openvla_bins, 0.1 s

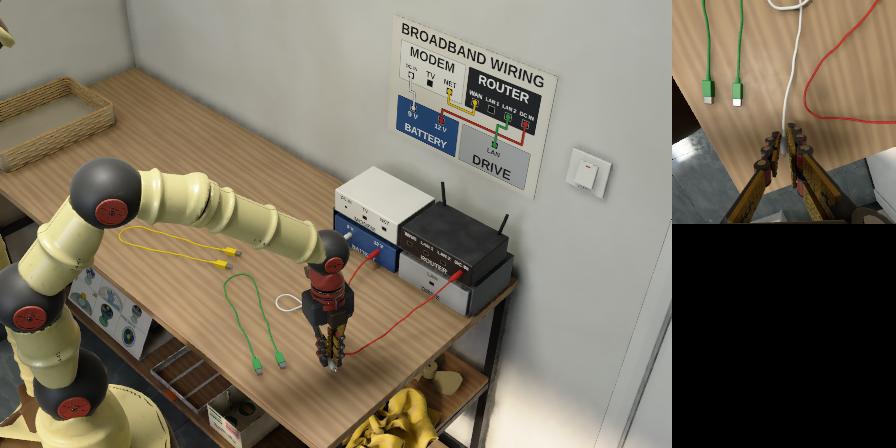R -14 266 1623, 1 78 63, 89 -29 34, 11. Camera 1277, 0 -78 -62

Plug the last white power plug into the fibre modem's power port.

114 119 133 128 114 116 1
